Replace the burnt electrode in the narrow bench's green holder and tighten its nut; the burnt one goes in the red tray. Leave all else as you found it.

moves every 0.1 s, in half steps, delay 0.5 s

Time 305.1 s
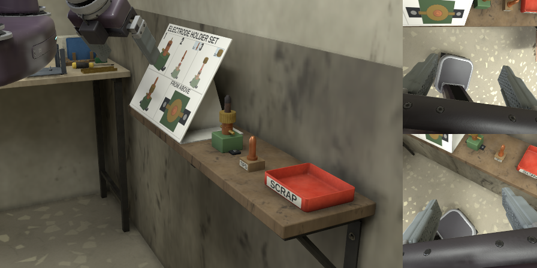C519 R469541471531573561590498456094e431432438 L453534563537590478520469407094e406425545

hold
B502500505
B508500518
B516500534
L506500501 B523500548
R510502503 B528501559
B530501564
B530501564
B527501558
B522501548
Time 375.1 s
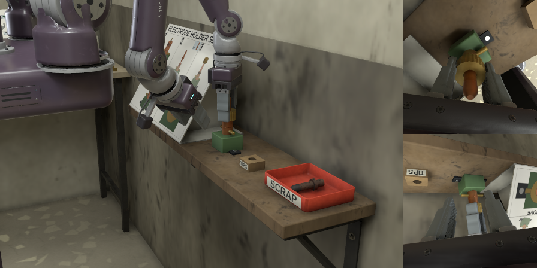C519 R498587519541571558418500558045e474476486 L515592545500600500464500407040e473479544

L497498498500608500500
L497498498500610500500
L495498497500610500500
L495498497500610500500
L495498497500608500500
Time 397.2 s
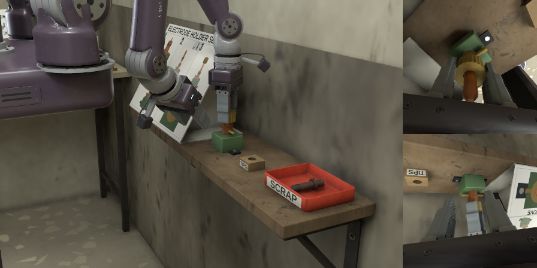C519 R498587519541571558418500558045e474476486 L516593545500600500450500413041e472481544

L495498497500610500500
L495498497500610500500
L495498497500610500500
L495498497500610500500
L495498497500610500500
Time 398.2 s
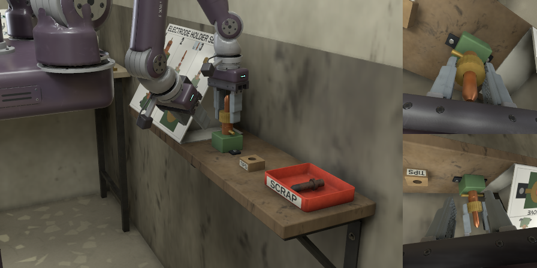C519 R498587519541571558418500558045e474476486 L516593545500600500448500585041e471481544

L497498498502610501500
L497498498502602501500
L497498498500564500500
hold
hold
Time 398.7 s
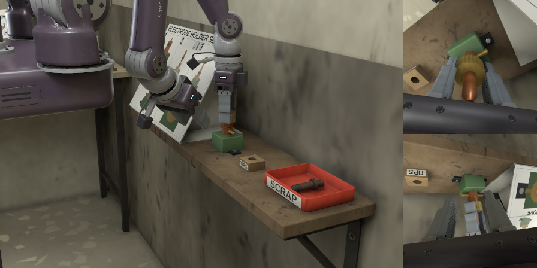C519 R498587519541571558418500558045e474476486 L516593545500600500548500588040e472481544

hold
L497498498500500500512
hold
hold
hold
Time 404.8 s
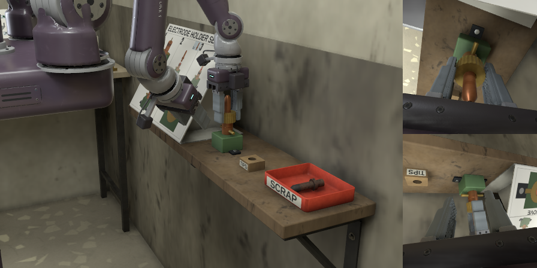C519 R498587519541571558418500558045e474476486 L516593545500600500583500555041e471482544

L499470502
L497450501
L497432501
L493420496499500497500
L485416493497498493500
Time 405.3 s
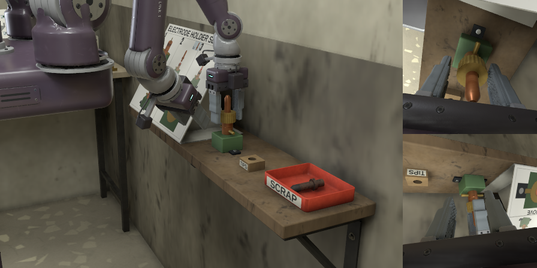C519 R497587519541571558418500558045e474476486 L515592544500600500584500554056e471481544

L471420493491496487500
L451430495484490476500
L433444498477484469500
L424458504474482467500
R497498501500502500500 L425466510474480467500
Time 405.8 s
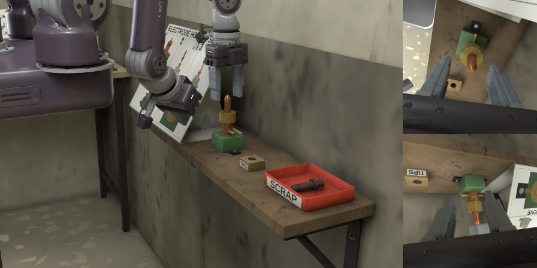C519 R498587519541571558418500558045e474476486 L514574544503600499584498555056e463468543

L427470511473480468500
L435476509475484472500e402500505
L449480506481488478500e445492505
L469486504487492487500
hold
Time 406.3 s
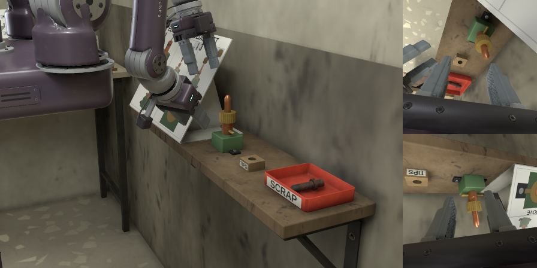C519 R497587519541571558418500558045e474476486 L498560544533593482572487568056e436452547

L498500499498500499500
hold
L498500499
hold
hold
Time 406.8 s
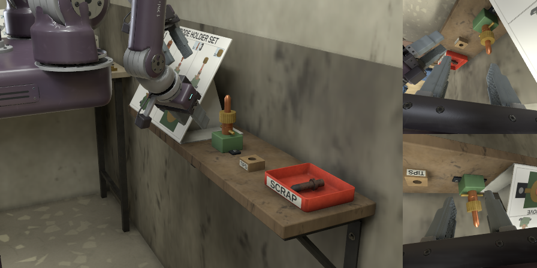C519 R497587519541571558419500558045e474476486 L486555546551582473563487577056e420451548

hold
hold
hold
hold
hold
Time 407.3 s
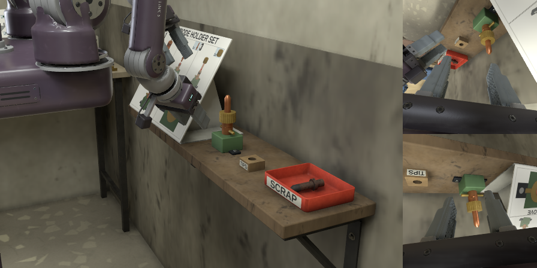C519 R497587519541571558419500558045e474476486 L487555545551582473563487577056e421451548

hold
hold
hold
hold
hold
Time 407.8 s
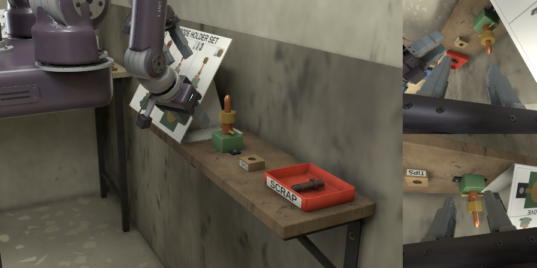C519 R497587519541571558419500558045e474476486 L487555545551582473563487577056e421451548

hold
hold
hold
hold
hold
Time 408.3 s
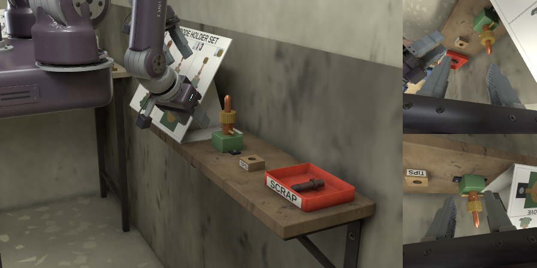C519 R497587519541571558419500558045e474476486 L487555545551582473563487577056e421451548

done
